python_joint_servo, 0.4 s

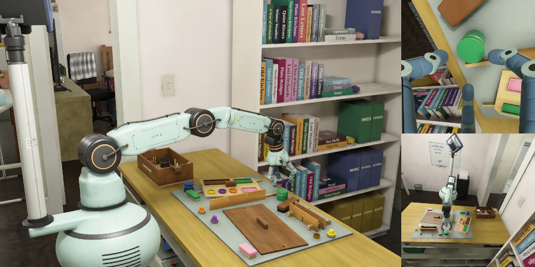R joints 87 75 31 6 60 -130, 26 -771 899, 0 -23 -97, 75 65 -15, 58, tips 0 -37 146, 32 19 147, -32 18 146. Torso joints 304. Base. Camera -1311 254 1586, 87 -42 -28, -43 -90 -1
arm.servo_j([1.512, 1.315, 0.545, 0.100, 1.042, -2.267])
arm.gripper.move(0.058)
arm.move_thumb(0.000, -0.037, 0.146)
arm.move_index(0.032, 0.019, 0.147)
arm.move_middle(-0.032, 0.018, 0.146)
torso.move(0.304)
base.move(0.000, 0.000, 0.000)

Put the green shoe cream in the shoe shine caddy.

arm.servo_j([1.518, 1.365, 0.480, 0.105, 1.052, -2.264])
